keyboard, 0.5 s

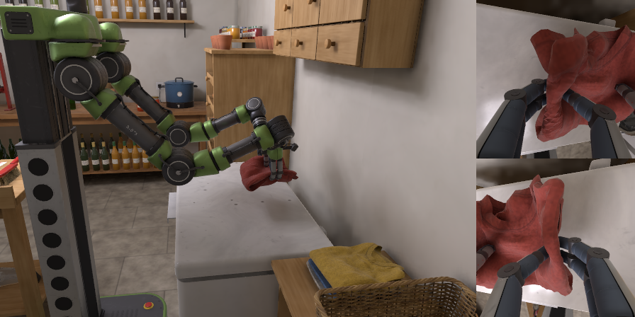R 139 471 1189, 6 97 22, 18 21 -96, 3, tips 0 -12 146, 12 8 147, -12 7 147. L 116 469 1322, 13 97 -19, 13 -20 -97, 4, tips 0 13 145, 12 -7 148, -12 -8 146. Base. Camera 1484, 0 32 95, 100 -1 0

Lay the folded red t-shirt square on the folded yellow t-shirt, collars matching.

R> x3 L> x4 B 2 -55 0.3
